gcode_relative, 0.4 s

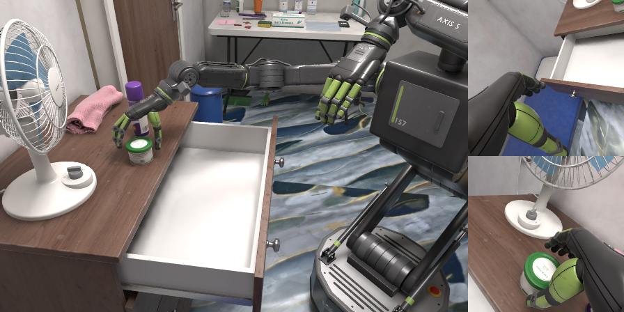R 750 -410 930, 32 18 -93, 91 -32 25, 85, tips 15 -3 124, 21 97 125, 4 98 125, -12 98 122, -27 95 107. L 426 -34 1093, 0 0 -100, -100 0 0, 96, tips 15 12 123, 21 -106 124, 4 -106 125, -13 -107 122, -28 -104 102. Camera 1019 382 1445, -49 -66 -57, -80 60 0

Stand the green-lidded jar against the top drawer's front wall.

T1 G91 G1 X-0.8 Y-0.1 Z-16.3 A0.0 B0.0 C0.0 S73.1
T1 M100 (thumb) 0.1 2.7 -0.6
T1 M100 (index) -0.1 -3.2 -0.6
T1 M100 (middle) 0.0 -5.6 0.0
T1 M100 (ring) 0.0 -1.7 0.0
T1 M100 (little) 0.3 -1.1 1.0
